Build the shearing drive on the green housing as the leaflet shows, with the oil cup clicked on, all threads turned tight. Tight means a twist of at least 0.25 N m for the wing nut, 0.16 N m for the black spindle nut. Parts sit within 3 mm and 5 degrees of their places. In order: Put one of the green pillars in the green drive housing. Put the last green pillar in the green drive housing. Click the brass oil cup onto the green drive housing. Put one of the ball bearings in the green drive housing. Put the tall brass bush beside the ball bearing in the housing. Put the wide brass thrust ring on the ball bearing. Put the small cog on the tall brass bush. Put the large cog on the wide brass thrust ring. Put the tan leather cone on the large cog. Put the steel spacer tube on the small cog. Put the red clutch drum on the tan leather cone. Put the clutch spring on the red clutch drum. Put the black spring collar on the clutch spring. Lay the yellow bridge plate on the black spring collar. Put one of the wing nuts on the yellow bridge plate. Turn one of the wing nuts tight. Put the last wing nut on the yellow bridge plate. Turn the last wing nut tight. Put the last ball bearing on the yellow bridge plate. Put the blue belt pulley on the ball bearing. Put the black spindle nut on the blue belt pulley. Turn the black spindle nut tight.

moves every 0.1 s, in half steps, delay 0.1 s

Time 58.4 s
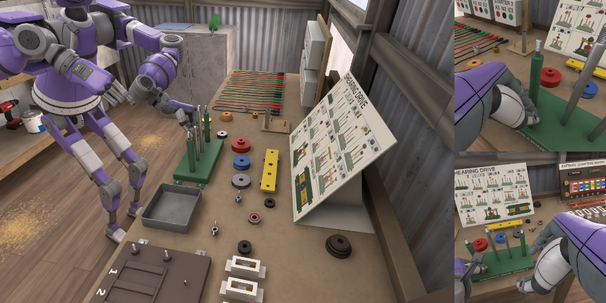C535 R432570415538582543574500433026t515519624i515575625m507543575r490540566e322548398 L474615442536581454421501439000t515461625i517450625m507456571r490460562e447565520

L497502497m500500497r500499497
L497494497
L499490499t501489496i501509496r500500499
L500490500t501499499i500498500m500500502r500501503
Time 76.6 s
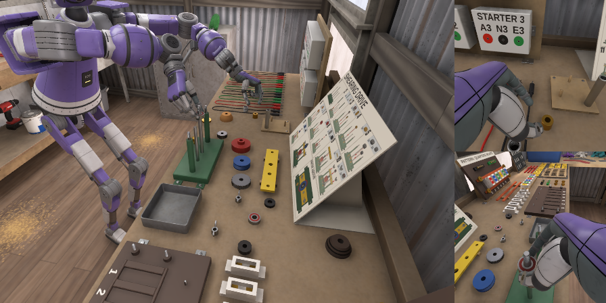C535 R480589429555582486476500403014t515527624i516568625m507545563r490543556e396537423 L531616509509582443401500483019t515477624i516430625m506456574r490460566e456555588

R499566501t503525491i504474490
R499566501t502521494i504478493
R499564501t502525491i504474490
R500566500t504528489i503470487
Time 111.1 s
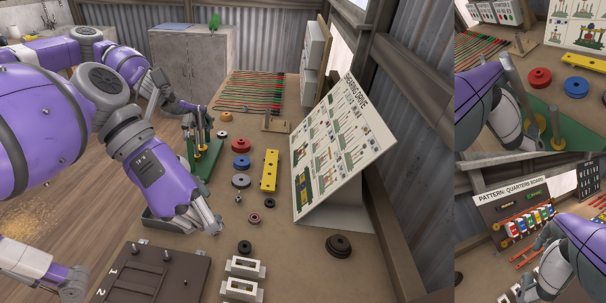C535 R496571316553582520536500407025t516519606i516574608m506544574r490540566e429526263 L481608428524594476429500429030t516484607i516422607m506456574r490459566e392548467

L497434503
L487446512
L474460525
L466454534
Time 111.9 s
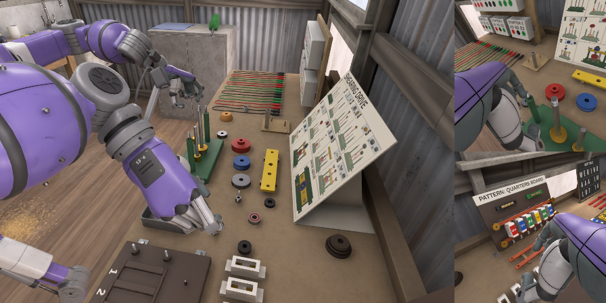C535 R496570316553582520536500407025t516519606i516574608m506544574r490540566e429525263 L473585436524594476429500429030t516484607i516422607m506456574r490459566e379543471

hold
L500500500
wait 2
Lt500502504i499497506
Lt501509512i498488514
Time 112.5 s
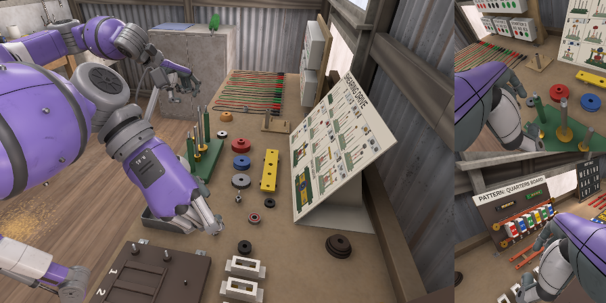C535 R496571316553582520536500407025t516519606i516574608m506544574r490540566e429525263 L471583438524594476429500429030t516484607i516422608m506456574r490459566e377543472

Lt501518516i499479516
Lt498524512i501477509
Lt500518505
Lt499511500
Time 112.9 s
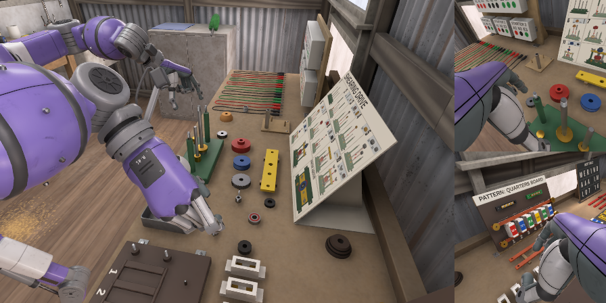C535 R496571316553582520536500407025t516519606i516574608m506544574r490540566e429525264 L471583438524594476429500429064t516505624i515397624m506456574r490459566e377543472

Li500499500
hold
hold
L508504514499498499500t500498501i500508502
L519510529496498496500t500492501i500511501
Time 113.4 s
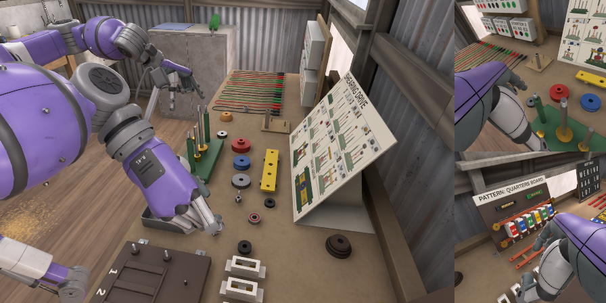C535 R496571316553582520536500407025t516519606i516574608m506544574r490540566e429525264 L471583438524594476429500429072t515512623i515394624m506456574r490459566e377543472

L532522552493498493500t500489501i500511501
L544534571492496491500t500487501i500511500
L550548580490496490500i500513500
L548560575489496488500i500513500
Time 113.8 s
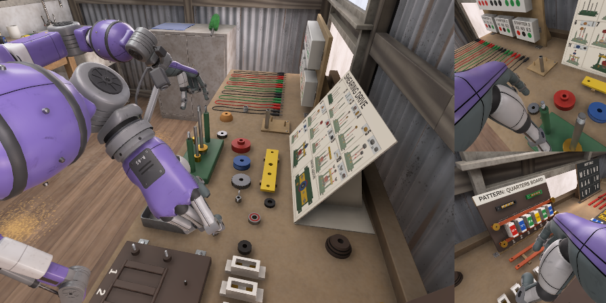C535 R496571316553582520536500407025t516519606i516574608m506544574r490540566e429525263 L477587448528592473431500428055t515502625i515408625m506456574r490459566e376545472

L543572569489494485500t500497498i500505500
L536582562489494485500t500492499i500505500
L531590551489494485500t500490500e523516495
L524590540491496487500t500499500
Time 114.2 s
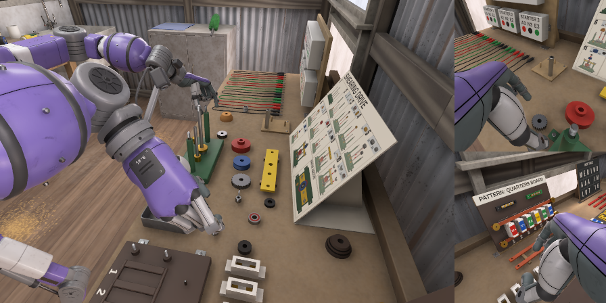C535 R496571316553582520536500407025t516519606i516574608m506544574r490540566e429525263 L487601462537587467433500426042t516494624i515419625m506456574r490459566e378549472

L517572527493496490500t500496500i500508499m500500499r500500499
L508548514496498496500i499500500m500500501r500501500
L503524506497498497500i500499500
Lt500499500i500498501m500500501r500500501
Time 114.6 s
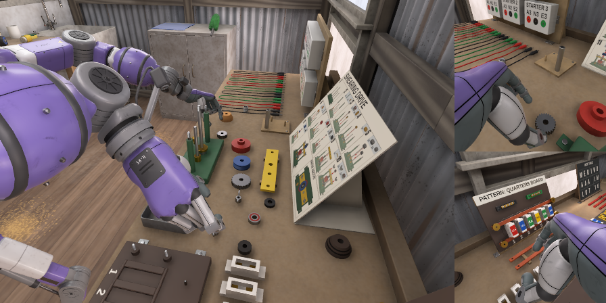C535 R496570316553582520536500407025t516519606i516574608m506544574r490540566e429525263 L491616468543582463435500424032t515488624i515425625m506456574r490460565e383552470

Lt499498500i500499500
Li500499500
L501502499t500498500
L507508493
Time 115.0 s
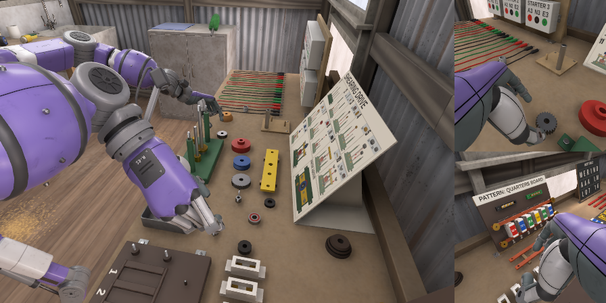C535 R496571316553582520536500407025t516519606i516574608m506544574r490540566e429525263 L491617468544582463435500424032t515485624i515422625m506456575r490460566e383553470

L516516488
L523526481
L525532480
L518530484
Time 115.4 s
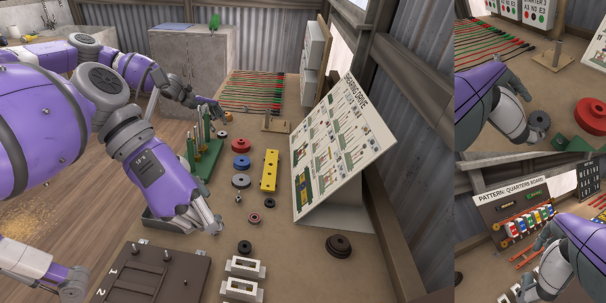C535 R496571316553582520536500407025t516519606i516574608m506544574r490540566e429525263 L494621465544582462435500424031t515485624i515422625m506456575r490460566e386554469

L510526490t500497500i500503500
L504520496t500492500i500508500
L501518499t500499500i500503500
L500512500t500493499i500506499m500500499r500500499
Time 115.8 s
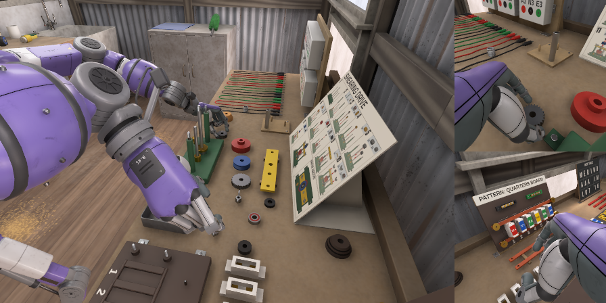C535 R496571316553582520536500407025t516519606i516574608m506544574r490540566e429525263 L496626463544582463435500424024t515480625i515426625m506456575r490460566e390557467

Lt500499500i500502500
Lt500496500i500504500
Lt500499500i500501500
Lt501492498i501508498m500500499r500500499
Lt501485496i502515496m500500497r500500497
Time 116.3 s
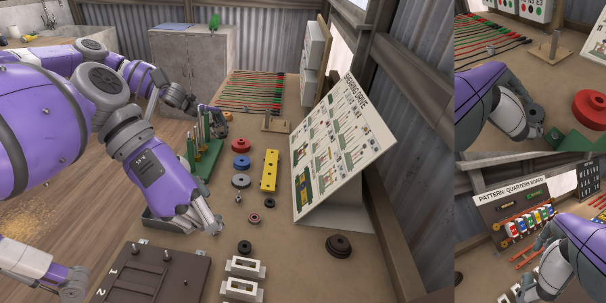C535 R496571316553582520536500407025t516519606i516574608m506544574r490540566e429525263 L496627463544582463435500424021t515478624i515428625m506457574r490460566e391557467

Lt501482495i502518495
Lm500500497r500500497
Lt502482496i502519495m500500497r500500497
Lm500500497
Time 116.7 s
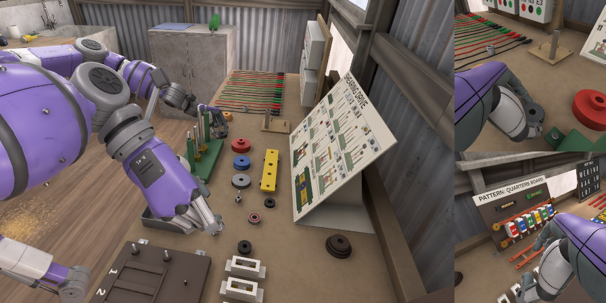C535 R496571316553582520536500407025t516519606i516574608m506544574r490540566e429525263 L496627463544582463435500424018t515476623i515430625m506456570r490460562e391557467

L500498500m500500497r500500497
L500490500
L500478500m500500497r500499497
L500454500500498500500
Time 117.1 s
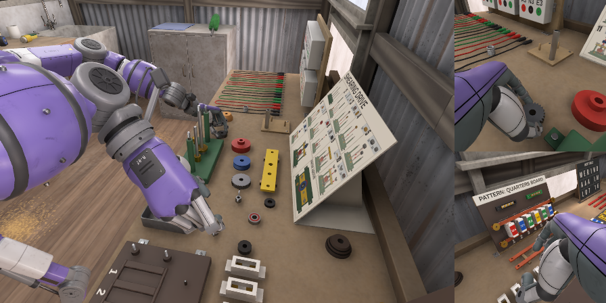C535 R496571316553582520536500407025t516519606i516574608m506544574r490540566e429525263 L496626463544582463435500424018t515476624i515430625m506456567r490460559e391557467

L500432500500496500500i502518495m500500497r500499498e488470508
L500410500500492500500
L499398499500488500500
L499388499500486500500m500499499r500499499
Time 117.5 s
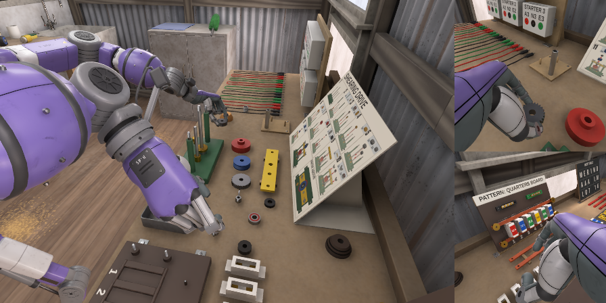C535 R496571316553582520536500407025t516519606i516574608m506544574r490540566e429525263 L496611463545582465438500421018t515476624i514430625m506456564r490458557e388552468

L497390497500486500500
L497388494500486500500
L495394486500484500500e500468500
Re499498499 L488396467500482500500e504464496
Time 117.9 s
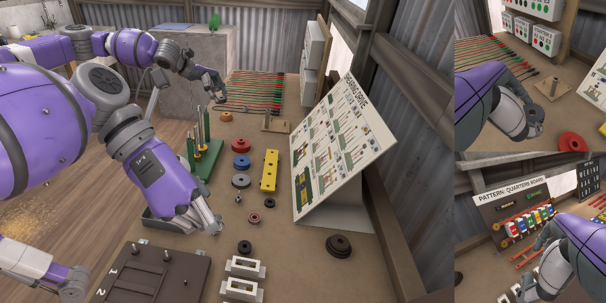C535 R496571316553582520536500407025t516519606i516574608m506544574r490540566e429525263 L496588463549582470447500415019t515476624i514430625m506455563r490458556e384547470

L481408447499482501500
L471430425500482503500
L465450412501482501500
L461472400500484500500
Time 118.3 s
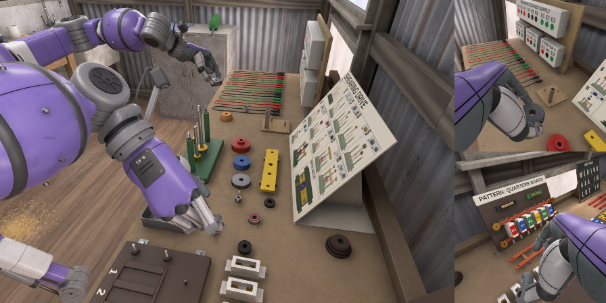C535 R496571316553582520536500407025t516519606i516574608m506544574r490540566e429525264 L491570451552582477459500409019t515476624i514430625m506455563r490457556e386540469

L461490397500486500500e533482483
L458498394500486500500e543478476
L460506395500486500500e549476471
L462526404499484501500e555486468
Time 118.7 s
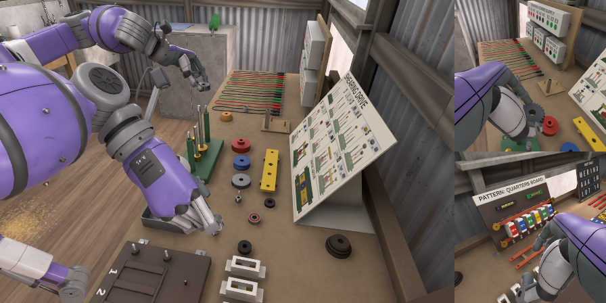C535 R496570316553582520536500407025t516519606i516574608m506544574r490540566e429525264 L483567430555582483470501405019t515476624i514430625m506455563r490457556e392537466

L469554420500484503500e559498464
L482576451499486501500e546514473
L492592480499488501500e533530483
L499576496499492501500e522526488
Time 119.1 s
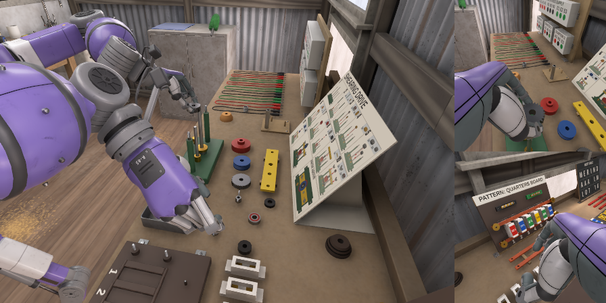C535 R496571316553582520536500407025t516519606i516574608m506544574r490540566e429525264 L477579417556582489480500402019t515476624i514430625m506455563r490457556e403536459

L499548499500496500500
L500522500
hold
hold
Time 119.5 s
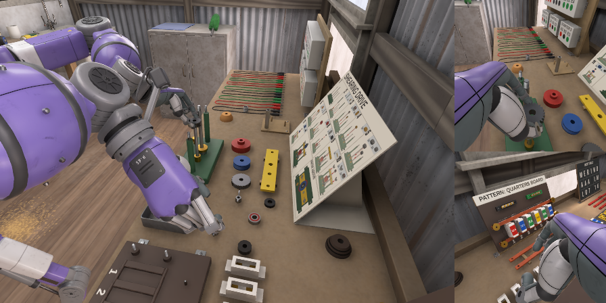C535 R496570316553582520536500407025t516519606i516574608m506544574r490540566e429525264 L477588417557582491483500401019t515476624i514430625m506455563r490457556e406540458

hold
L500504500
L501508501
L501512501
L500514500
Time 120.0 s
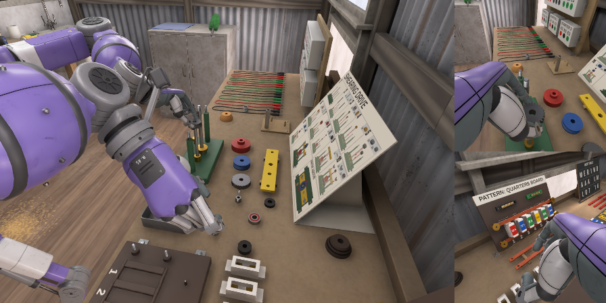C535 R496571316553582520536500407025t516519606i516574608m506544574r490540566e429525263 L477589417557582490483500401019t515476624i514430625m506455563r490457556e406541458

L499518499t501482495r500499500
L499520499
L500514500
hold
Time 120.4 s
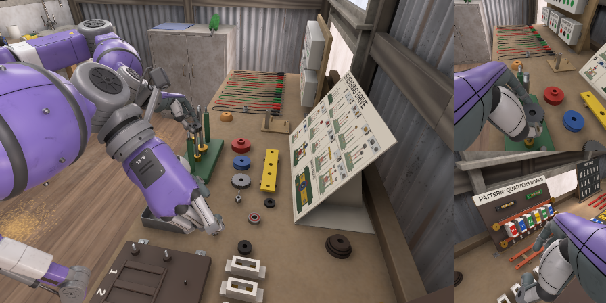C535 R496571316553582520536500407025t516519606i516574608m506544574r490540566e429525263 L477593417557582490483500401019t514476624i514430625m506455563r490457556e406542458

hold
hold
L500514500
L500530500
L500556500
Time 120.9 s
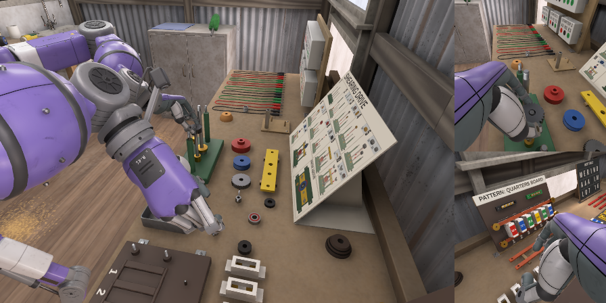C535 R496570316553582520536500407025t516519606i516574608m506544574r490540566e429525263 L477594417557582490483500401018t514476624i514430625m506455563r490457556e406543458

L500570500e510526493
L500578500e512528492
L499572501e507538493
L497554500e501538499
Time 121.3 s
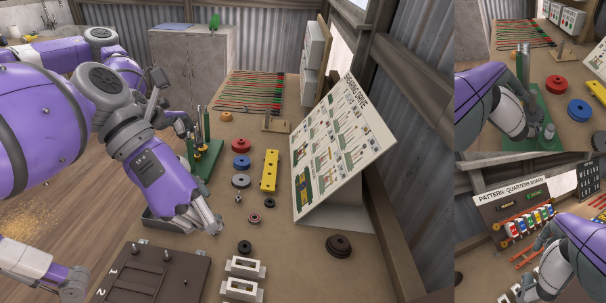C535 R496571316553582520536500407025t516519606i516574608m506544574r490540566e429525263 L477608417557582490483500401018t514476624i514430625m506455563r490457556e408548456

L500534500e499528501
L500516500
hold
hold
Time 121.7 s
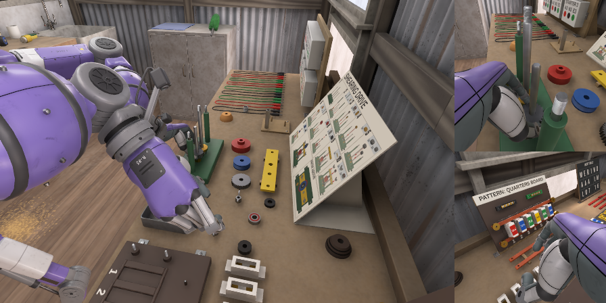C535 R496571316553582520536500407025t516519606i516574608m506544574r490540566e429525263 L477616417557582490483500401018t514476624i514430625m506455563r490457556e409555456

hold
Lt501491498i502509498
Lt499500500i500501500
Lt500501500i500499500
Lt500502500i500499500
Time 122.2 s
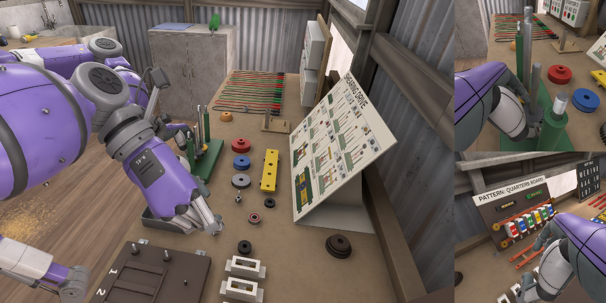C535 R496571316553582520536500407025t516519606i516574608m506544574r490540566e429525263 L477616417557582490483500401020t514477624i515429625m506455563r490457556e409554456

Lt500502500i500498500
Lt500502500i500498500
hold
Lt500502500m500501503r500501503
Lt501502500i500499500m500501507r500502506
Lm500502507r500503507
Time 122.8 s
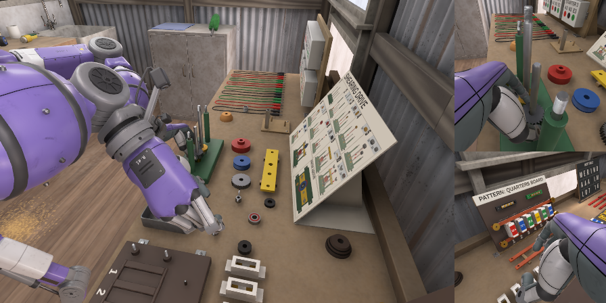C535 R496571316553582520536500407025t516519606i516574608m506544574r490540566e429525263 L477616417557582490483500401024t514480624i515426625m506456563r490457556e409555456

Lm500500506r500502506
Li500499500m500500505r500501504
L493496501r500500503
L479490504
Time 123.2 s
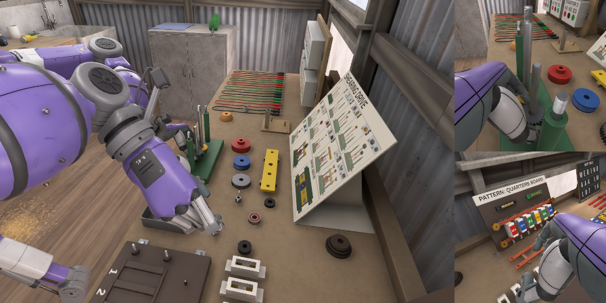C535 R496571316553582520536500407025t516519606i516574608m506544574r490540566e429525263 L477616417557582490483500401025t515481624i515425625m506457572r490460564e409555456

L464478506
L456460508
L458438501501504504500t500507500i500494500
L466414488505512511500t500512500i500488500e483458511
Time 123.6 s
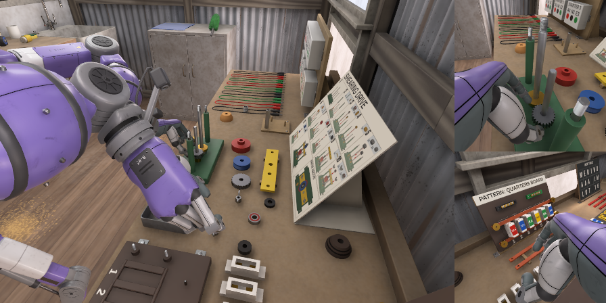C535 R496571316553582520536500407025t516519606i516574608m506544574r490540566e429525263 L471611418557582490483500401026t515481624i515425625m506457574r490460566e404553459

L481400474509520516500e496444501
L494396464512524519500e507440493
L518406458512528522500e525446477
L550430454513528523500e541454462
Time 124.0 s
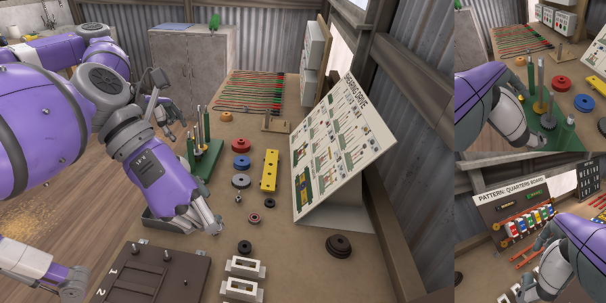C535 R496571316553582520536500407025t516519606i516574608m506544574r490540566e429526263 L466592414547587489471504404043t515493624i514413625m506457574r490460566e402543460

L578458452513528523500e556464448
L596490454512528522500e561482440
L603520464512528522500e559496440
L598554476512528522500e554512447
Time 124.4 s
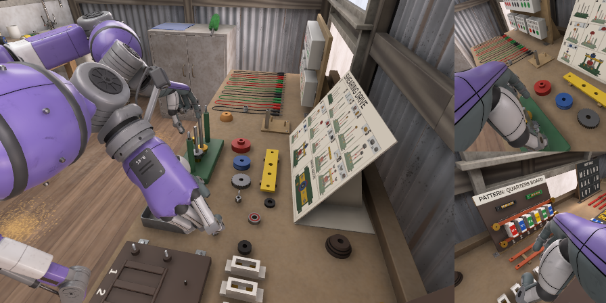C535 R496570316553582520536500407025t516519606i516574608m506544574r490540566e429525264 L479583404530595489452505413044t515494624i515413625m506457574r490460566e413536451

L584576487512528519500
L569592498511526517500
L562602505511526517500
L559604508511526517500e533542456
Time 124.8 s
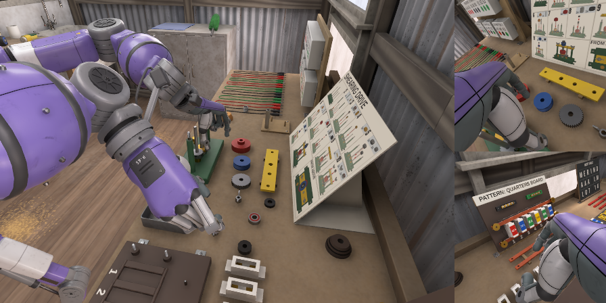C535 R496571316553582520536500407025t516519606i516574608m506544574r490540566e429525264 L496597401513599494435503424044t515494624i515413625m506457574r490460566e423540440

L551590505511522515500e527540458
L537568504508516512500e521534464
L520542503e512524478
L508518503501504501500
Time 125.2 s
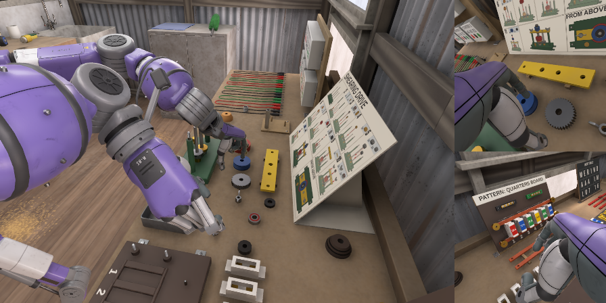C535 R496571316553582520536500407025t516519606i516574608m506544574r490540566e429526264 L506614401500600499424500435044t515493624i515413625m506457574r490460566e428548431

hold
hold
hold
L506508495
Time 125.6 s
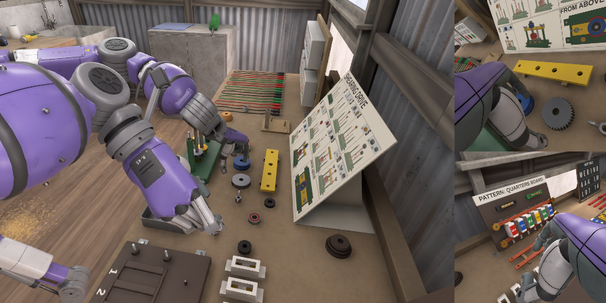C535 R496571316553582520536500407025t516519606i516574608m506544574r490540566e429525264 L507617402499600500422499437044t515493624i515413625m506457574r490460566e429549430

L512516486
L519528477
L522532474
L518530481
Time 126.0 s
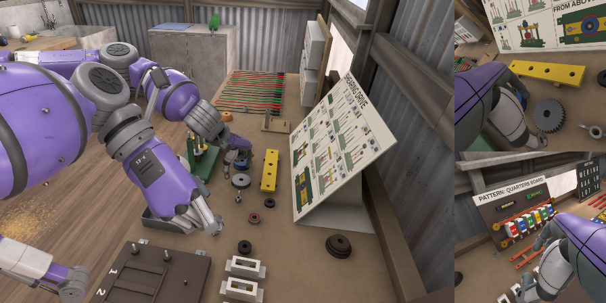C535 R496571316553582520536500407025t516519606i516574608m506544574r490540566e429525264 L510621399499600500423499437044t515493624i515413625m506457574r490460566e430552427

L509526489t500496500i500504500
L503520497t500490500i500506500
L501518499t500494500i500506500
L500510500t500496500i500506500
